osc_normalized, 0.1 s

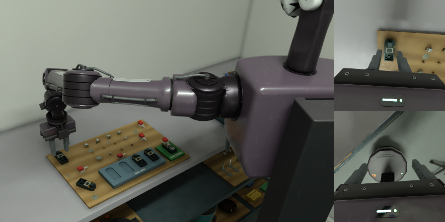R 369 -58 41, 0 0 -100, 0 -100 0, 110. L 372 628 51, 0 0 -100, 50 -86 0, 37. Base. Camera -682 472 888, 83 -17 -53, -15 -99 8

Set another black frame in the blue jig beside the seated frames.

[0.000, 0.000, 0.000, 0.000, 0.000, 0.000, -1.00, -0.002, 0.000, -0.035, 0.000, 0.000, 0.014, 0.33, 0.000, 0.000, 0.000]
